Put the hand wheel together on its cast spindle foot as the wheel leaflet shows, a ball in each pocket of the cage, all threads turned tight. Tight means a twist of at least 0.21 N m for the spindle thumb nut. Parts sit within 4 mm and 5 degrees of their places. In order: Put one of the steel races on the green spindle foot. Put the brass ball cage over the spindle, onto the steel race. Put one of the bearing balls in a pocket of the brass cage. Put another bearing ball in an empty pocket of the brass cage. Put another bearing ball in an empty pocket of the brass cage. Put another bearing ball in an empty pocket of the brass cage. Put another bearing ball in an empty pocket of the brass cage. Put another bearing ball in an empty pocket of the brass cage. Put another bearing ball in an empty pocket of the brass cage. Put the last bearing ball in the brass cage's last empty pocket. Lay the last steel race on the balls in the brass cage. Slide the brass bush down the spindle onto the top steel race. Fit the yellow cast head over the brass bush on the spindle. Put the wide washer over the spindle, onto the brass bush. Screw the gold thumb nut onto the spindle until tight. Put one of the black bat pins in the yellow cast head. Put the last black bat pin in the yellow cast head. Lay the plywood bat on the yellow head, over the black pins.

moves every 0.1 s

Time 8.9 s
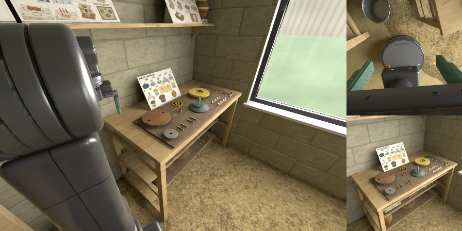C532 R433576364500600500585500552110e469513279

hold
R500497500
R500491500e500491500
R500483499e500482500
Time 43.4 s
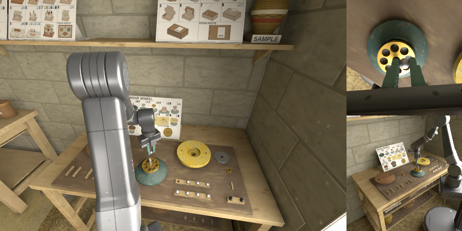C532 R469652389500600499580500560017e463525326

R500529499
R501525499
R500519498
R500513498501500500510
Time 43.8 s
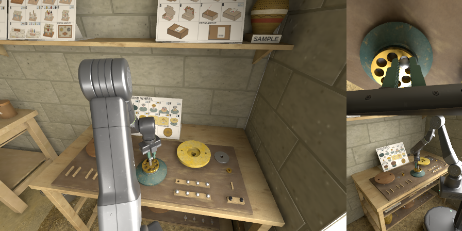C532 R469663389500600499580500560017e461530334

R500506499501499500506
hold
R500499499500500500500
hold
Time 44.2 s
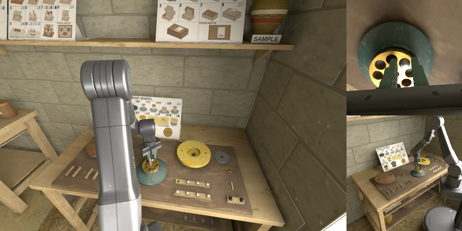C532 R469665389500600500579500561023e461531335

hold
hold
hold
R500488499
R500476499
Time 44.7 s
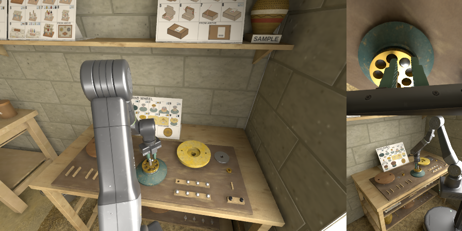C532 R469663389500600500580500561023e461530334

R500467498500498500500
R502464497500496500503
R508472490500495500500
R516485481500494500505
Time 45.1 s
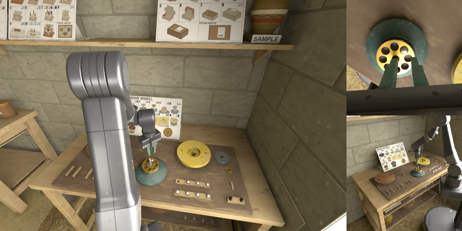C532 R471650387500600500576500565023e464524324

R525496471500493500500
R531502464500492500503
R533510461500491499500
R532517462500491499500
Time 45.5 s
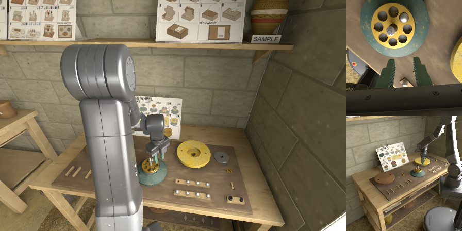C532 R483650373500600500568500573031e469520316

R531522464500491500500
R530523465500492500500
R530523465499492499500
R528522467499492499500
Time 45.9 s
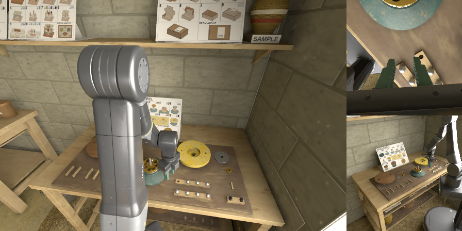C532 R497660358499600500558500581031e475521318

R523517473500493499500
R516512481500495499500
R507506490
hold
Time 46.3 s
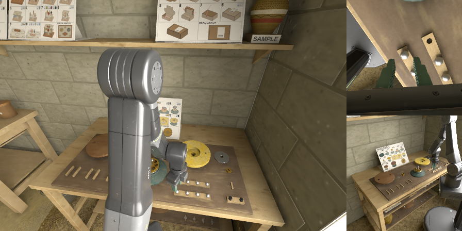C532 R504666350500600500552500586031e480523321

hold
R500499500
R500501500
R500507500
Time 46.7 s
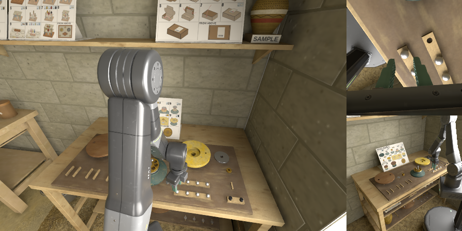C532 R504666350500600500552500585031e480523321

R500514500
R500518499
R500519499
R500515500
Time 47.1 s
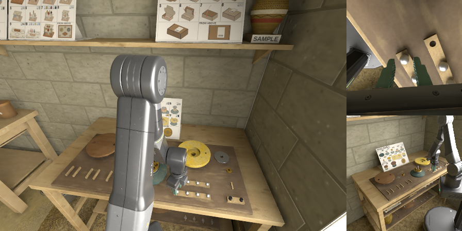C532 R504674349500600500552500585031e483527330

R500510500501500500500
R499505499
hold
hold
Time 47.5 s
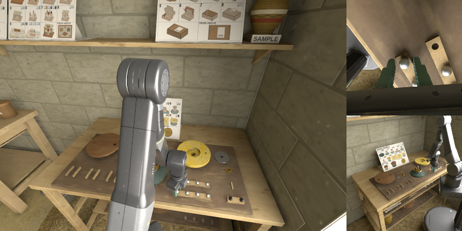C532 R504677350500600500552500585031e483529333

R500499499500500500481
hold
hold
R499500500
hold
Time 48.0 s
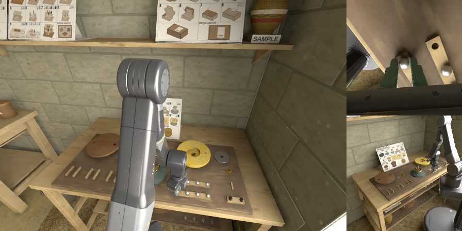C532 R504677350500600500552500585018e484529333

hold
hold
R499500500500500500494
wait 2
R497490503500499500500
R493480508500498500500
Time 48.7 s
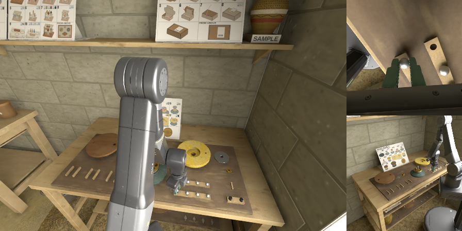C532 R504674351500600500551500586017e483528331

R484475518501495500500
R476474527500491500500
R471473533500489500500
R470473535500489501500
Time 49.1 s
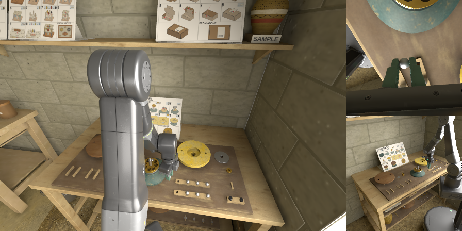C532 R493662363501600500539500592017e475523323

R470473535500489501500
R471473535500490500500
R471475534500490500500
R472478533500490501500
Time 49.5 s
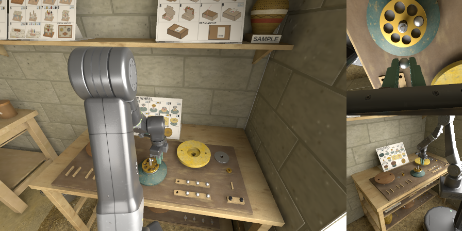C532 R481651378501600500524500597017e468522320

R477486528501492501500
R483497520501494500500
R491512510
R497525502
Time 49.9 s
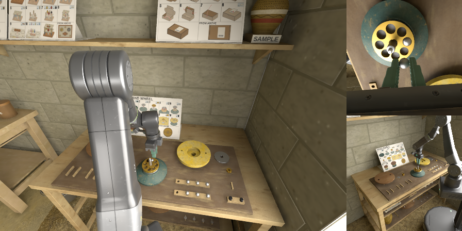C532 R475653386500600500517500599017e465524324

R500529499
R500527499
R500520499
R500513499500500500510
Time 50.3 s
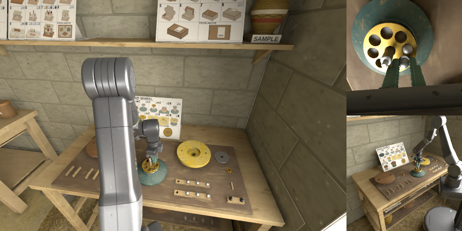C532 R475664386500600500517500599017e464529333

R500506499500500500506
hold
hold
hold
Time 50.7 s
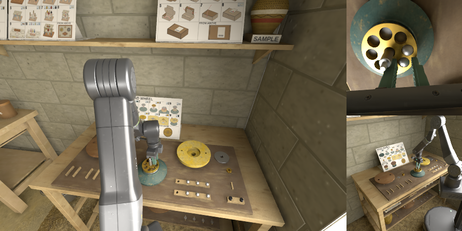C532 R475665386500600500517500599023e464530334

hold
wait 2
R500487499
R500474499
R502466498500503500500
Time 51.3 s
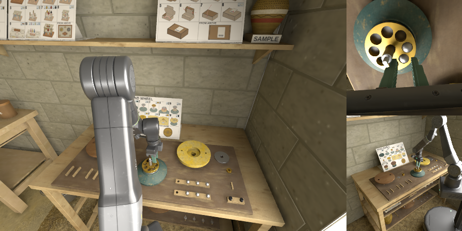C532 R475659386500600500517500599023e464527330

R506467495500506500504
R519479489500507500500
R531495482500508500506
R540509478500509500500
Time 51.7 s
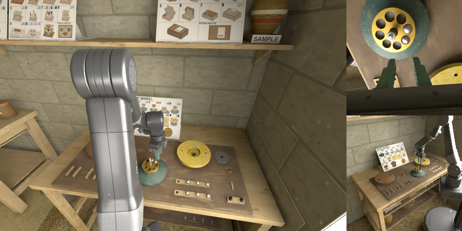C532 R483651382500600500527500596029e469523322

R545516476500510500500
R546520475500511500500
R546521475500511500500
R546521475500510499500
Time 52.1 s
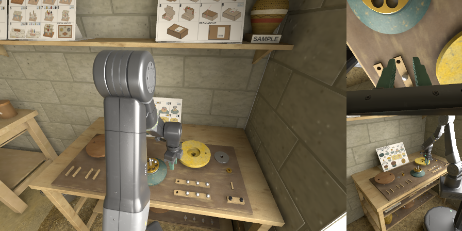C532 R502659371499600500542500591029e478524324

R544519476500510499503
R535516481500508499500
R525511486500505499500
R512505492500503499500
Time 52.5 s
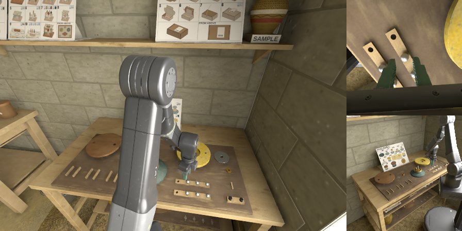C532 R518666363500600500553500585029e488527327

R503501497
hold
hold
hold
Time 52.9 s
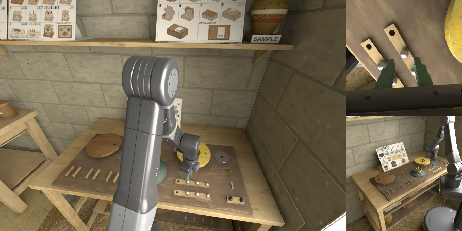C532 R519666363500600500553500584032e488527327

hold
R500507500
R499515500
R499519500
R499518500
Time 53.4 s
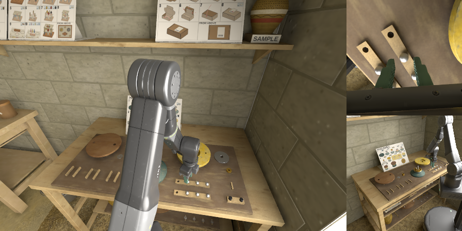C532 R519672363500600500553500584032e490530332

R499515499
R499510499
R500505499
hold
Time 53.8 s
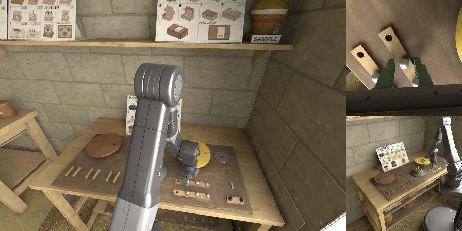C532 R519677363500600500553500585032e492533336

hold
R499499499500500500480
hold
hold
hold
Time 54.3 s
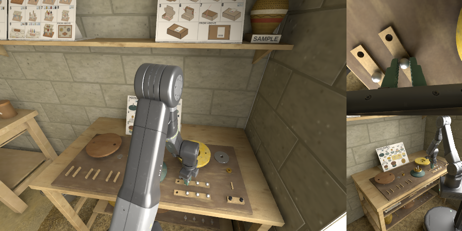C532 R519677363500600500553500585018e492533336

hold
hold
R500500500500500500494
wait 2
R496490501500501500500
R489481504500503500500
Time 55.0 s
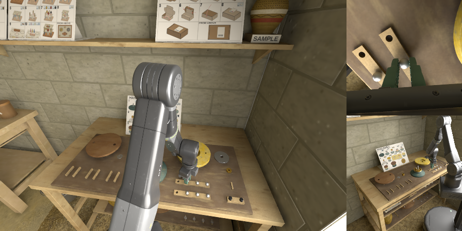C532 R518674363500600500555500584017e491533335

R476476508500506500500
R464475513500509500500
R458474516500510500500
R456474517500511500500
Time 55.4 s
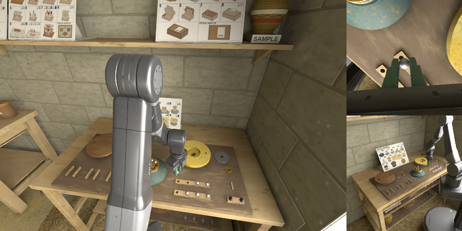C532 R502663369501600500565500576017e480526328

R456475518500512501500
R456475518500512501500
R457475517500511501500
R460476515501510501500
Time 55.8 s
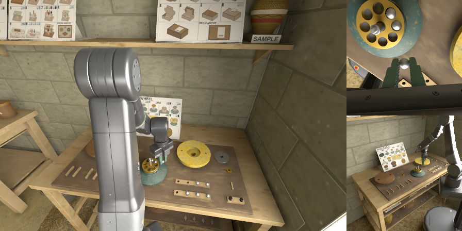C532 R484652377500600500577500563017e470522321

R469484512500508501500
R479493508500505500500
R489510504500503500500
R496524501
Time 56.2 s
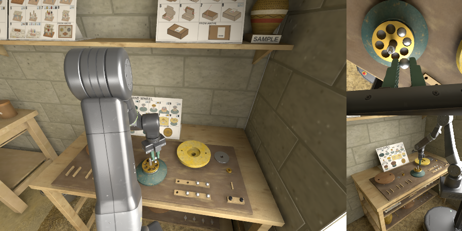C532 R476653380500600500582500557017e466522321

R500529500
R500527499
R500520498
R500513499501500500510
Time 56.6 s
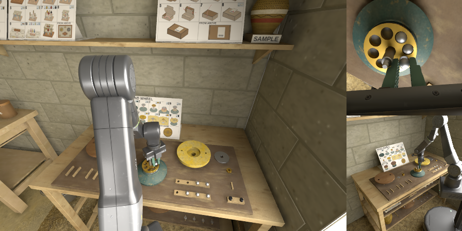C532 R476664380500600500582500558017e465527330

R500506499501500500506
R500502499500500500500
hold
hold
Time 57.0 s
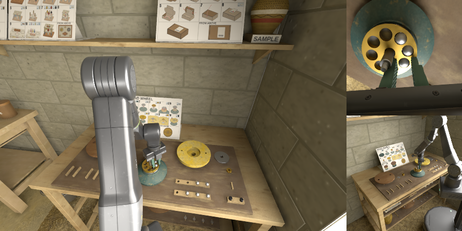C532 R476665380500600500582500558023e465528332

hold
hold
hold
R500489499
R500478499
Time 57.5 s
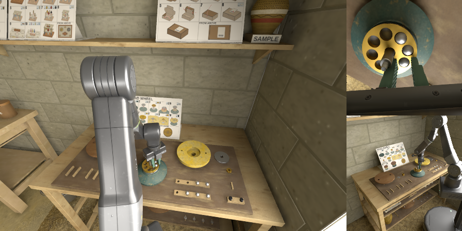C532 R476663380500600500582500558023e465527330

R500469498500502500500
R502467497500504500503
R510475491500505500500
R519489484500506500505
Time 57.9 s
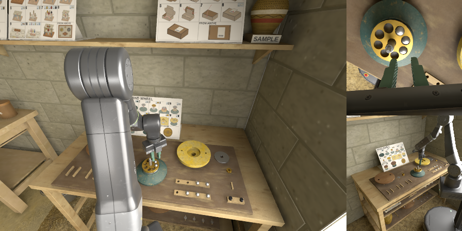C532 R478651379500600500584500554026e467522319

R528502477500508500500
R534511473500509500500
R536516470500509500500
R537517469500509500504
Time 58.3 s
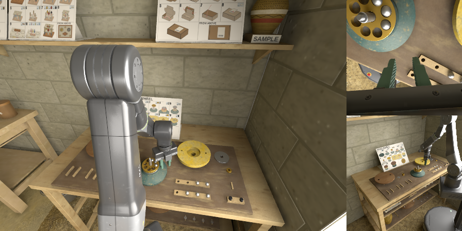C532 R492654368499600500591500542028e473521317

R537517469500509499500
R537517470499509499500
R536517470499509499500
R534516472500509499500
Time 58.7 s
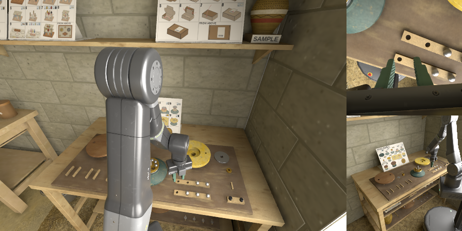C532 R508662355499600500596501529032e482522319

R527512478500507499500
R518508484500504500500
R509504491500502500500
hold
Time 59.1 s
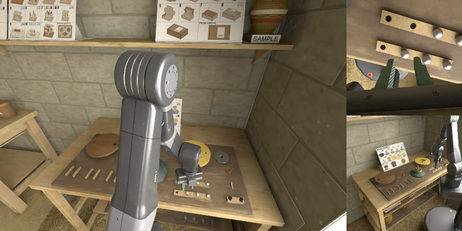C532 R517666348499600500598501522032e488524321

hold
hold
R500508500500500499500
R499515500
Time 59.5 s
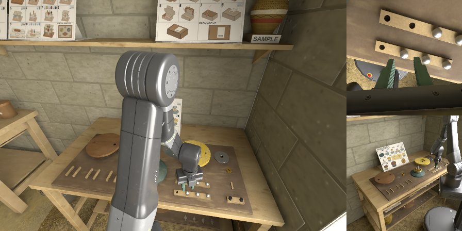C532 R517667348500600500598500522032e489525322

R499519500
R499519500
R499515499
R499510499
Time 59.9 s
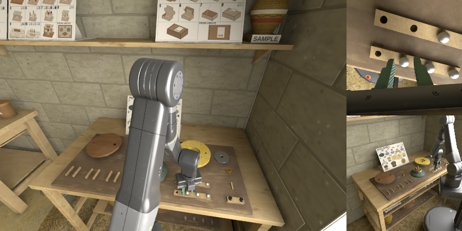C532 R517675348500600500598500522032e492529330

R500505499
hold
hold
R499499499500500500480
hold
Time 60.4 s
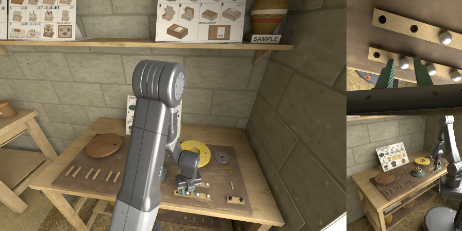C532 R517677348500600500598500522032e492530331

hold
hold
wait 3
R499500500500500500494
hold
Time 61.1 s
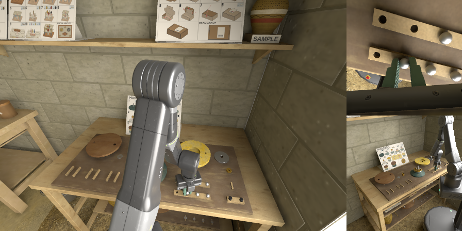C532 R517677348500600500598500522017e492530332

hold
R495490502
R489481506500502500500
R476477513500506500500
R465477521500509500500
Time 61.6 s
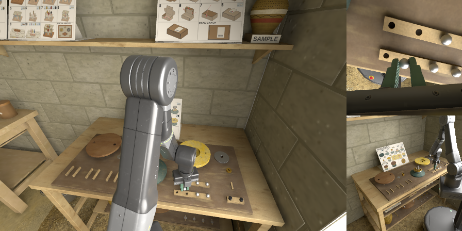C532 R511670351500600500598500518017e486526326

R459476525500510500500
R457475526500511500500
R457475526500511501500
R457476527501511501500
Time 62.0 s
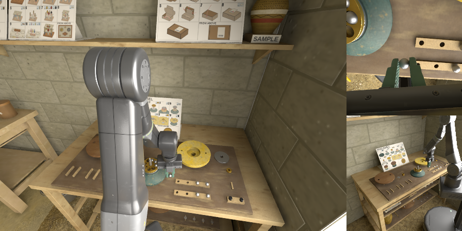C532 R494660362501600499600499502017e474522319

R457476526501511501500
R458477525500511500500
R465481521500509500500
R474489516500506501500
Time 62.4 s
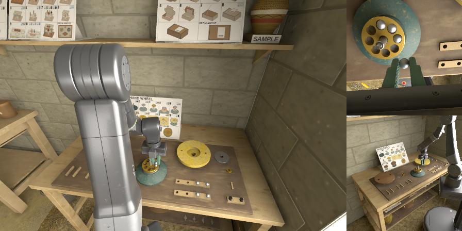C532 R477650373501600500599499486017e466520315

R487506508500503501500
R496523502
R500530500
R500529500
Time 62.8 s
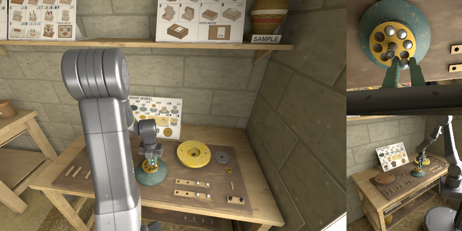C532 R473658375501600499599499483017e464523323

R500522499
R500515498501500500510
R500507499501500500506
hold
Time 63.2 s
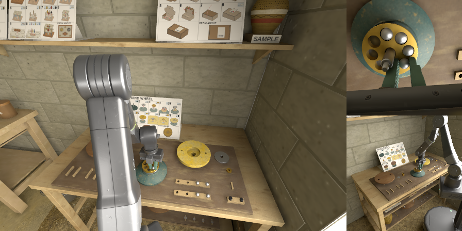C532 R473665375500600500599500483017e463527329

hold
hold
hold
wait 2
R500488499
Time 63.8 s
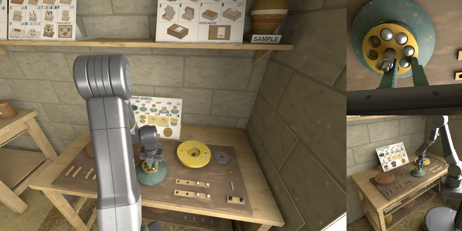C532 R473664375500600500599500483023e463527329

R500475499500501500500
R501465499500502500500
R504463498500504500503
R516474495500506500500
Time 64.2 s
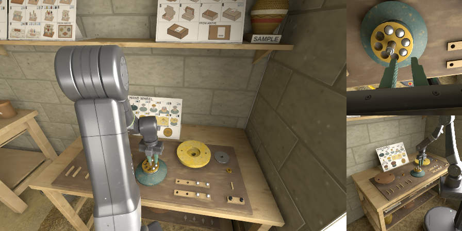C532 R475650375500600500598500479023e465521317

R529490492500507500505
R542505490499508500500
R549513488500508500500
R551517486500509500500
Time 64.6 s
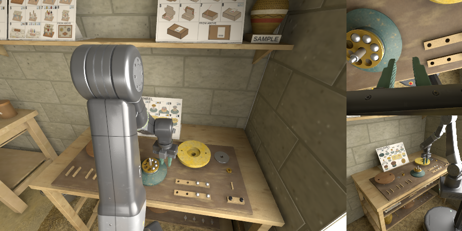C532 R493653370500600500595500467028e472521317

R551518486500509499504
R551518487500509499500
R551518487500509499500
R551518487500509499500
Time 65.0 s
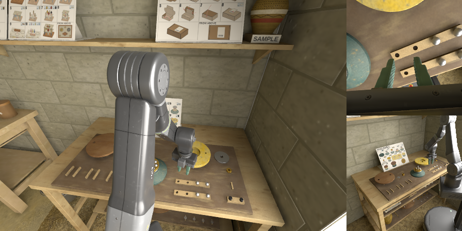C532 R515661365500600500589500455032e483524323

R549517487500508499500
R540514489500507499500
R528510492500505499500
R513505496
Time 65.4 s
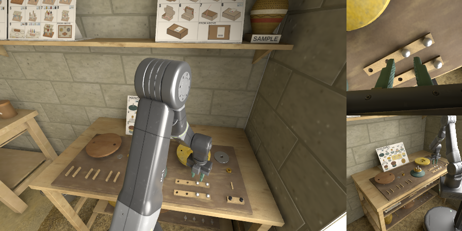C532 R531666361500600500585500447032e495529327

R504501499
hold
hold
R499507500
R499515500
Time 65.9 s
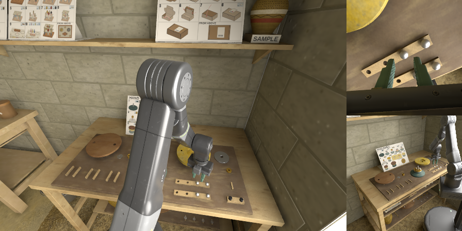C532 R531667361500600500585500447032e496530328

R499519499
R499519499
R499515499
R499510499
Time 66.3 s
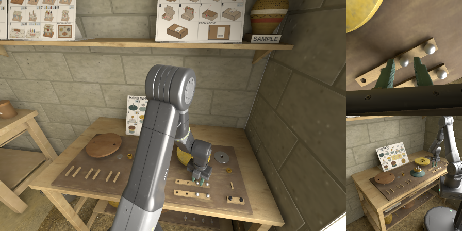C532 R531675361500600500585500447032e499534334

R499505499
hold
hold
R500499500500500500480
hold
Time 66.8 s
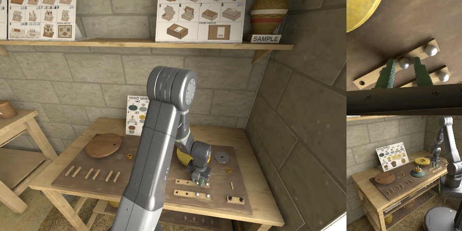C532 R531677361500600500585500447032e499535335

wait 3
R499500499
hold
R499500499500500500494
hold
